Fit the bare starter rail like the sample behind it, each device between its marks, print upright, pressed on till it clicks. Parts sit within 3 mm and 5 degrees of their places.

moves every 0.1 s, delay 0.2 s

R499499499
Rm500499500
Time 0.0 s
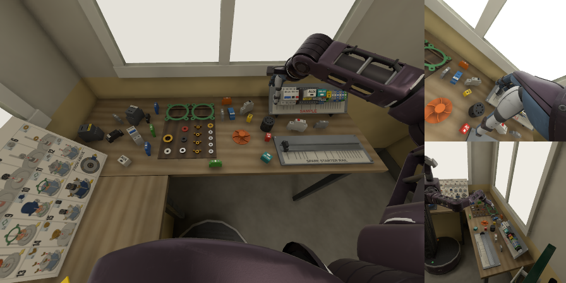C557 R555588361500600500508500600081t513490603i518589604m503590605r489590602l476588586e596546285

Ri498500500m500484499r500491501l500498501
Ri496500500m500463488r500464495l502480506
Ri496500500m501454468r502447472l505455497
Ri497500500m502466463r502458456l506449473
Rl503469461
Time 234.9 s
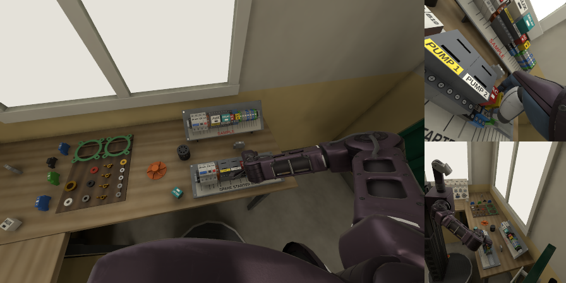C557 R538653322521598504492497600012t505520603i513552604m505538552r492536548l482535543e588574290

hold
hold
R500511499
R500509499
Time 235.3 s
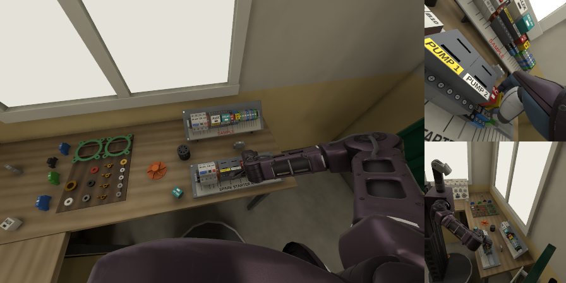C557 R538653322521598505492497600013t504519603i513551604m505538551r492536548l482535543e588574290

R500506499
R499504499
R499502500
R499500499
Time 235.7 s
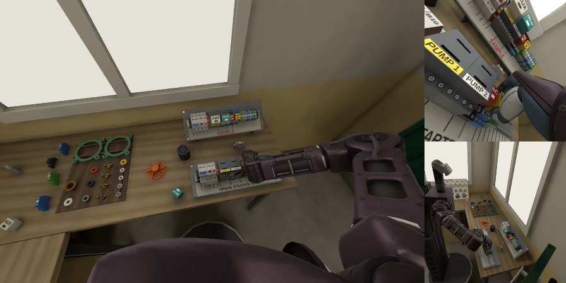C557 R538653322521598504492497600012t505520603i513552604m505538552r492536548l482535543e588574290

R499499499
R498498500
hold
hold
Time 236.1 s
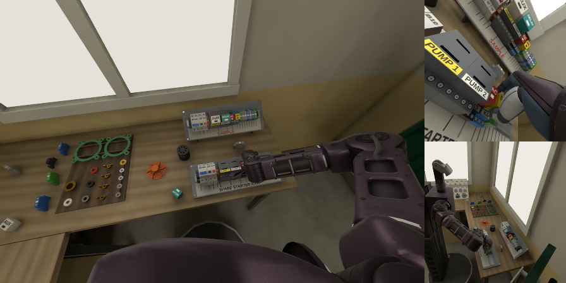C557 R538652321521598504492498600013t505519603i513552604m505538552r492536548l482535543e588574289

R498499499t507527491i504477489
R497500500t502510498i501492497
R497499500t500499500i500501500
R498497500t500497500i499503500
R498487499t501496500i500505500e502490502
R499477500t505486500i500518500m500499504r500500501l501498502e505483502
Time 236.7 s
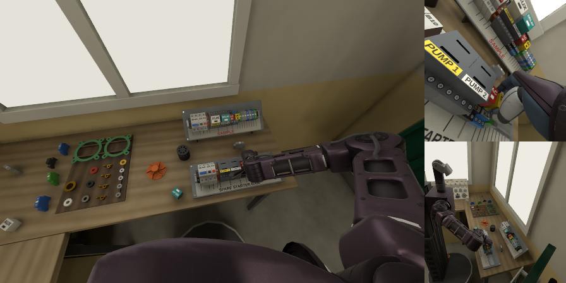C557 R537652321521598504492498600015t504518603i513553605m505538552r492536548l482535543e588574289

R499473504500497500500t506482501i500523501m500500505r500498505l500499502e506481501
R499476509500494500500t506487501m500500505l500499505e507480500
R498483512500489500500t504495500m500500505r500499502l500499504
R497490514500484500500t502500500m500499504r500500502l500500502
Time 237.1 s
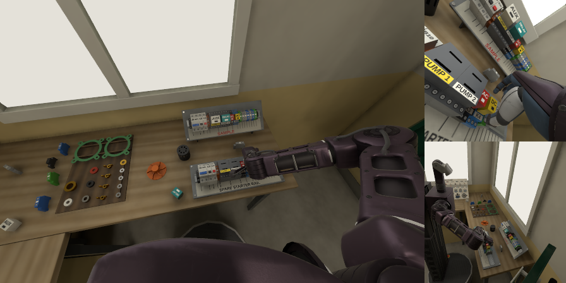C557 R537645322521598504490498600036t509505604i513570605m505537556r492535549l482534544e589568290

R497496514500480500500m500499503l500500501
R498499514500479500500m500500502l501500501
R498501513499479501500r500500502e508494494
R498501513499480501500l500500501e506496495
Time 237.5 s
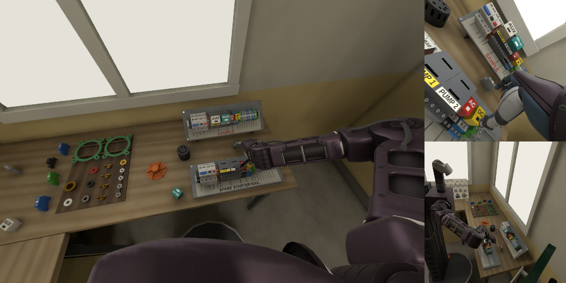C557 R536640327519598508471498596044t512500604i513578606m505536561r492534553l482533548e592562289

R498500512500479501500r500500502l500500501
R497500512500479500500
R497501512500479500500e495483507
R497501511500480500500e491482510
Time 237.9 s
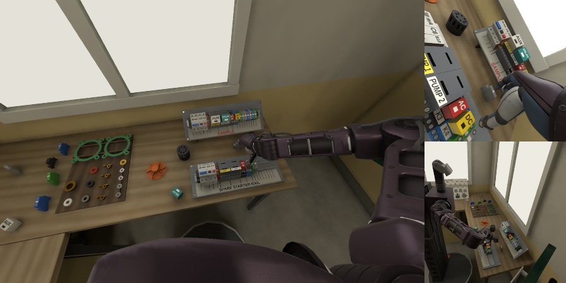C557 R536641333516598512445499583044t512500604i513578606m505537562r492534555l482533549e594560288

R498501511500480500500
R498501511499479500500
R498501511499479500500
R498500511499480500500
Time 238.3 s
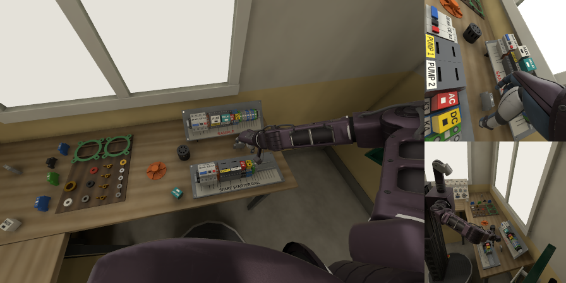C557 R535641338512598516423499564044t512500604i513578606m505537562r492534556l482533550e591553291

R497500510500482501500
R498500509500483501500e486495509
R498502508499484500500e488503508
R499503509499483499500e488507508
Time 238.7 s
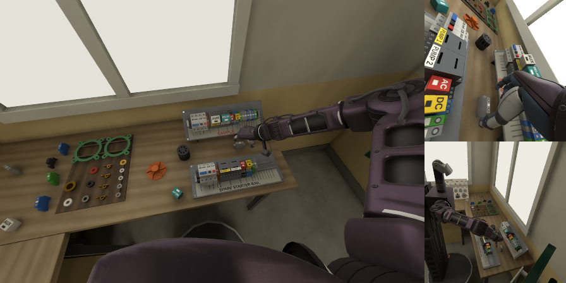C557 R534642342507598517409499541044t512500604i513578606m505537562r492534556l482533550e583548297

R498504511500481499500e488512508
R497505512500479500500
R497508512500480500500
R497511510500482500500e490529504
